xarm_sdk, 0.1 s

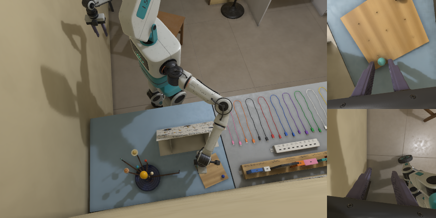R 240 -460 301, 0 0 -100, -87 49 0, 52. L 157 684 49, 0 0 -100, 52 85 0, 35. Base. Camera 393 752 1395, -18 -37 -91, -85 53 -5
right.set_servo_cartesian([240.0, -460.4, 300.6, -180.0, 0.1, -119.3])
right.set_gripper_position(343)
left.set_servo_cartesian([156.8, 683.5, 49.3, -179.9, 0.1, 148.7])
left.set_gripper_position(231)
base.move(0.0, 0.0, 0.0)

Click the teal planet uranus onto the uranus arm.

right.set_servo_cartesian([240.4, -460.3, 300.9, -180.0, 0.1, -119.3])
left.set_servo_cartesian([156.7, 683.2, 26.6, -180.0, 0.1, 148.7])
base.move(0.1, 0.0, 0.0)
